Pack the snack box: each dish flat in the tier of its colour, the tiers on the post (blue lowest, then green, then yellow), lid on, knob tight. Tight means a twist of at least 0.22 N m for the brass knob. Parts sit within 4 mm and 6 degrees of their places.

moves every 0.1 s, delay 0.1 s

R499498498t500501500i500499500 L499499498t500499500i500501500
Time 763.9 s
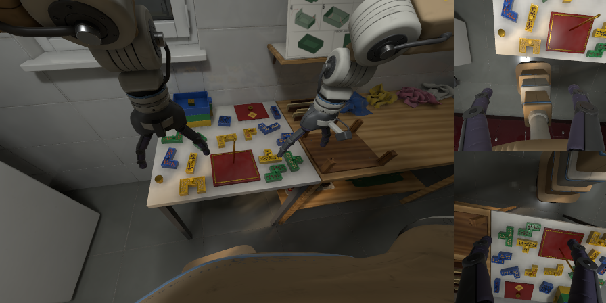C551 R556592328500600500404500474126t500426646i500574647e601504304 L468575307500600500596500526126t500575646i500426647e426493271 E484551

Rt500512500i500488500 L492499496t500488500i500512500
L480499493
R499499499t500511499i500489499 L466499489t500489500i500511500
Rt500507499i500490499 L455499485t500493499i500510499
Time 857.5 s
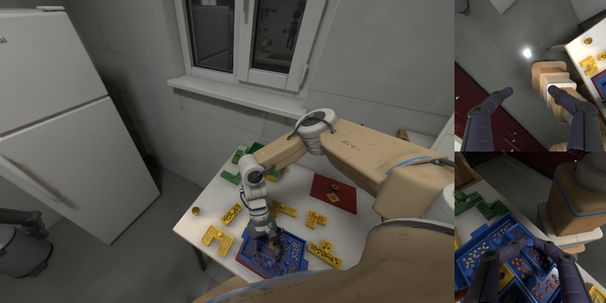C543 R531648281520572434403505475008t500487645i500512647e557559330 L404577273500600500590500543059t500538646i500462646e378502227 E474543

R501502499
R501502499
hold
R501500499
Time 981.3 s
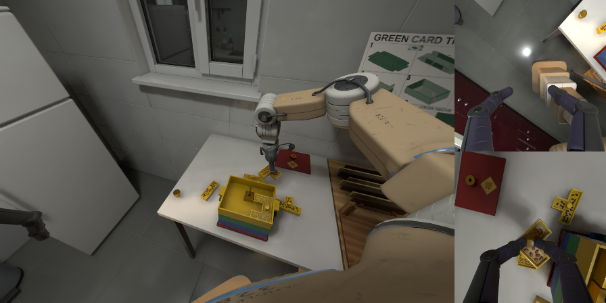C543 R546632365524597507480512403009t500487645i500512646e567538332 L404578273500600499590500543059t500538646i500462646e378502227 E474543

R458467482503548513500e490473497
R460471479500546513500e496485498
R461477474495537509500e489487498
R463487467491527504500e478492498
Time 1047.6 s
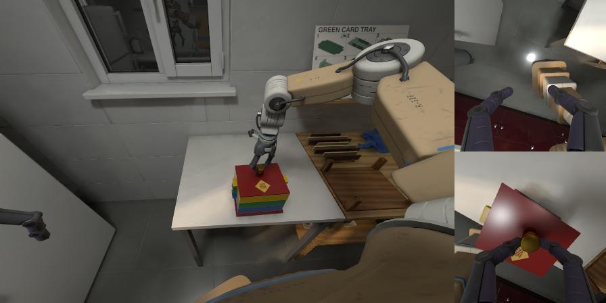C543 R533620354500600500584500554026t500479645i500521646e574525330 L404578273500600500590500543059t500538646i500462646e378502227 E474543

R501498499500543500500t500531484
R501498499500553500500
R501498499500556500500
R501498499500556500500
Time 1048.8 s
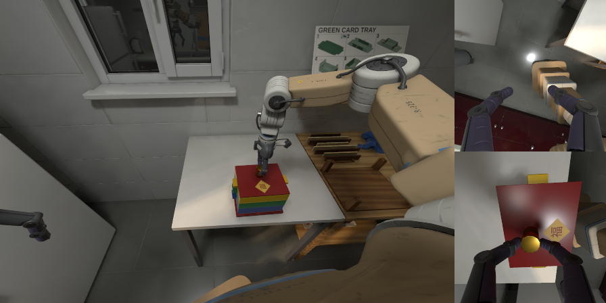C543 R533620354499600500489499401026t500479645i500521646e576530330 L404578273500600500590500543059t500538646i500462646e378502227 E474543

R501498498500555500500
R501498497500556500500e496502501
R501498498499556500500e495499501
R501498497499555500500
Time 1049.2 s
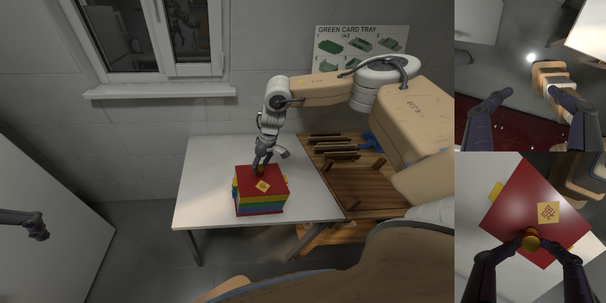C543 R533621355499600500420500440026t500479645i500521646e577530330 L404578273500600500590500543059t500538646i500462646e378502226 E474543

R501498497500556500500e498499500
R501498497500555500500
R500498497500555500500e496502501
R500498498499555500500e494499501
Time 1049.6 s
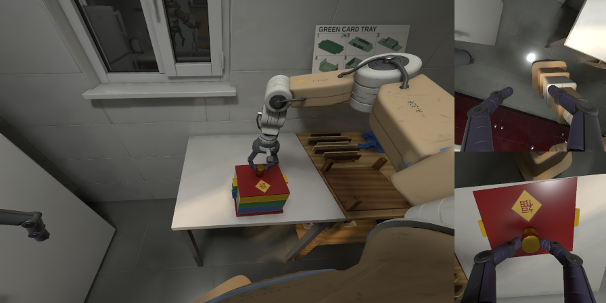C543 R533620354499600501402499518026t500479645i500522646e577530330 L404578273500600500590500543059t500538646i500462646e378502226 E474543

R500498498499556500500
R500498498500556500500e496502501
R500498498500555500500e497496500
R500498498500556500500
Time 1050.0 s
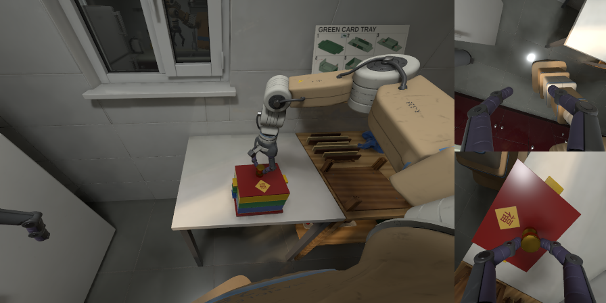C543 R533620354500600500445500584026t500479645i500521646e576530330 L404578273500600500590500543059t500538646i500462646e378502227 E474543

R500498498500553500500
R500498498500534500500
hold
hold
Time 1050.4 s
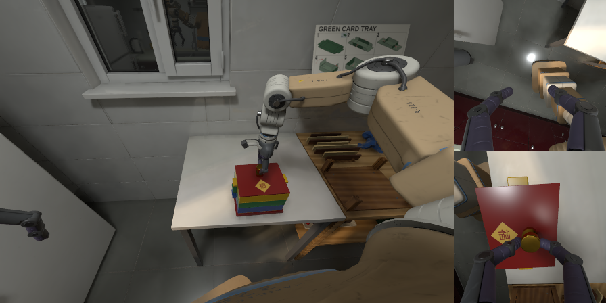C543 R533620354500600500503500600026t500479645i500521646e577531330 L404577273500600500590500543059t500538646i500462646e378502227 E474543

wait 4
R499497498
hold
hold
Rt500517494i500475490
Rt500501500i500499500
Rt500498500i500502500
Rt500496500i500503500
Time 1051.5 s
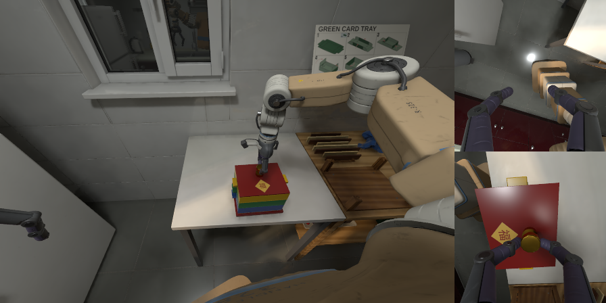C543 R533620354500600500503500600027t500478646i500522646e576530330 L404577273500600500590500543059t500538646i500462646e378502227 E474543

Rt500494500i500504500
Ri500504500
R501499499
hold
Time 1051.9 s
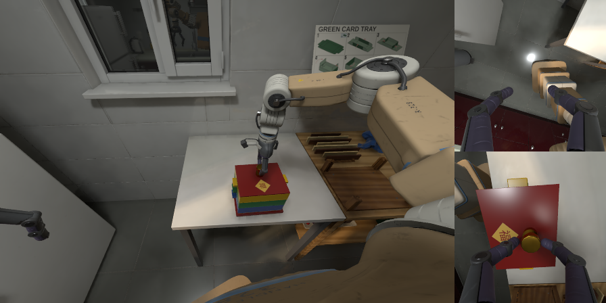C543 R532619354500600500503500600038t500473646i500527647e576530331 L404578273500600500590500543059t500538646i500462646e378502227 E474543

R501499499500488500500t500499500
R500499498500466500500e497493500
R500499498500451500500
R500498498500446500500
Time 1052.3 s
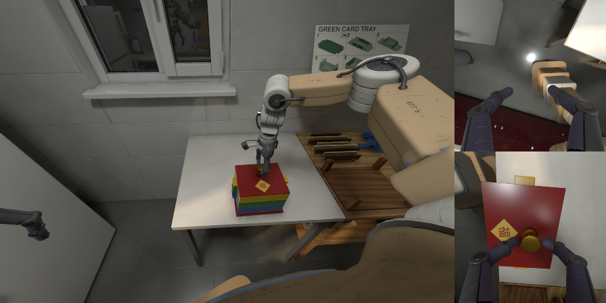C543 R532620354500600500480500598041t500471646i500529647e576529330 L404578273500600500590500543059t500538646i500462646e378502227 E474543

R500498499500445500500
R500499499500444500500e494493500
R501499499500444500500
R501498498500444500500
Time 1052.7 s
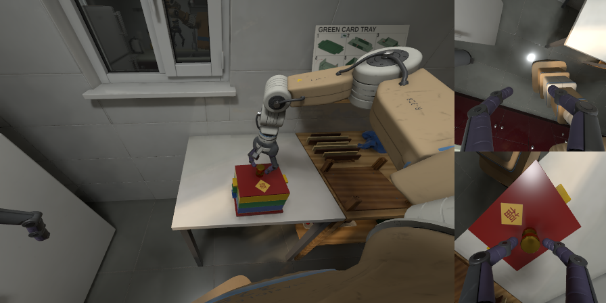C543 R532620354500600500415500553041t500471646i500529647e575527330 L404578273500600500590500543059t500538646i500462646e378502227 E474543

R501498499500444500500
R500498499500444500500
R500499499500443500500e496501501
R500499499501445500500
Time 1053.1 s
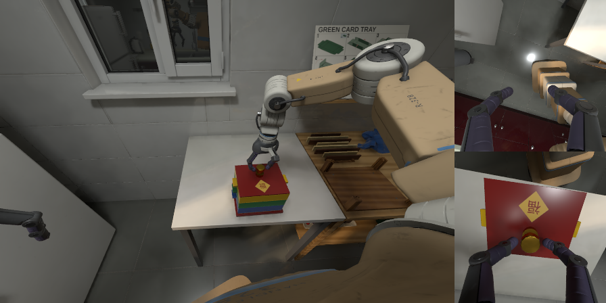C543 R533620354500600500404500473041t500471646i500529647e574524330 L404578273500600500590500543059t500538646i500462646e378502227 E474543

R500499498501445500500
R500498498500445500500e498504501
R500498499500444500500
R501499499500445500500e497503501
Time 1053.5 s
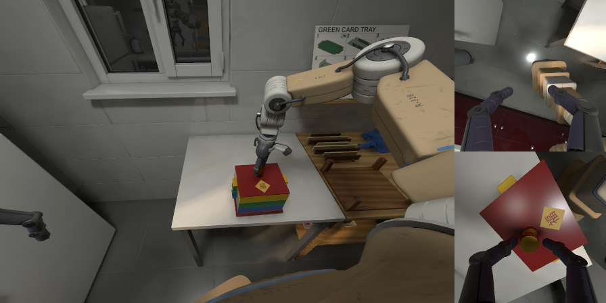C543 R532620354500600500454500411041t500471646i500529647e574525330 L404578273500600500590500543059t500538646i500462646e378502227 E474543

R501498499500443500500
R500498498500445500500e499499500
R500498498500445500500e498503501
R500499498500443500500
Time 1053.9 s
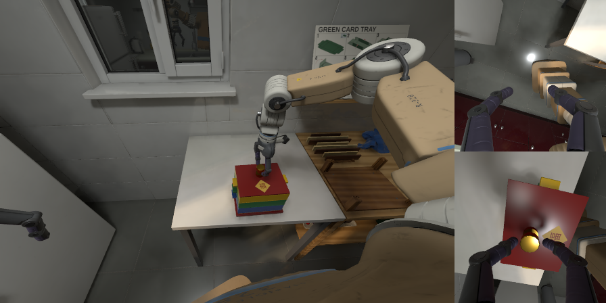C543 R532620354500600500533500406041t500471646i500529647e574524330 L404578273500600500590500543059t500538646i500462646e378502227 E474543

R501499499500443500500e497502501
R500499499501444500500
R500499499501444500500e500500500
R500498499500443500500
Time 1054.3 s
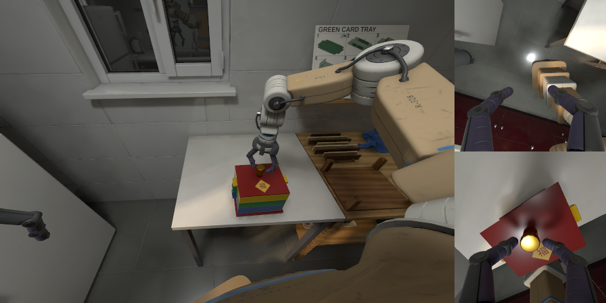C543 R532620354500600500591500460041t500471646i500529647e574525330 L404578273500600500590500543059t500538646i500462646e378502227 E474543

R501498498500443500500
R500498499500444500500e499502501
R500499499500445500500
R501499499500443500500
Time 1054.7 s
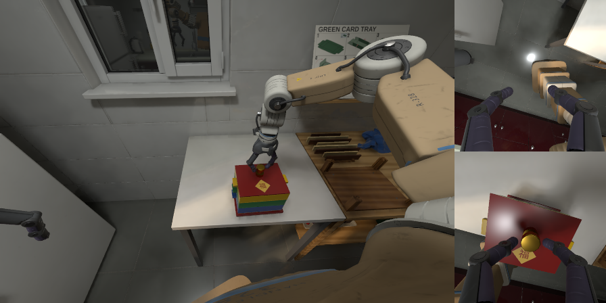C543 R532620354500600500592500540041t500471646i500529647e574524330 L404578273500600500590500543059t500538646i500462646e378502227 E474543

R501498498500457500500t500505500i500495500
R500498498500479500500
Ri500495500
Rt500504500i500495500
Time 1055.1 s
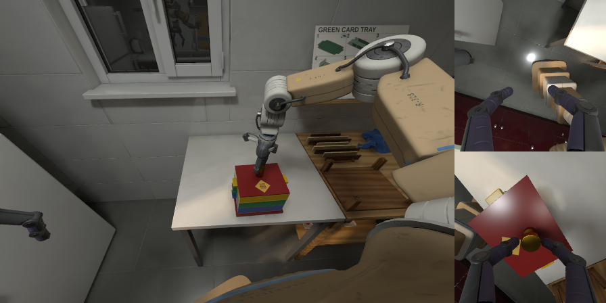C543 R533620354500600500553500585035t500474646i500526647e574523330 L404578273500600500590500543059t500538646i500462646e378502227 E474543

Rt500504500i500499500
Rt500504500i500501500
Rt500506498i500489497
Rt500517493i500471488
Rt500528486i500456476
Rt500530484i500454473
R500498499500512500500t500531484
